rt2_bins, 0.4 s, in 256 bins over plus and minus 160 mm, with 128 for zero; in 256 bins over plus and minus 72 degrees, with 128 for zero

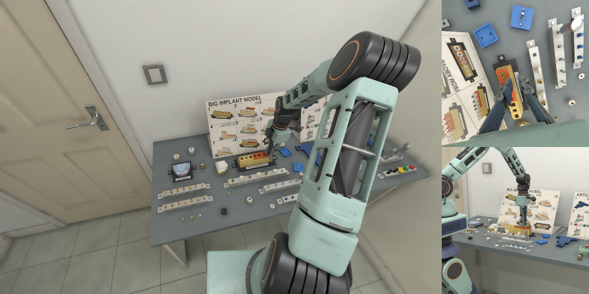R 536 -124 91, 0 0 -100, -98 -21 0, 18. Base. Camera -1 133 742, 67 -2 -74, -3 -100 0

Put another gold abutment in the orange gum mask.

0 77 145 113 128 128 128 222 128 128 128
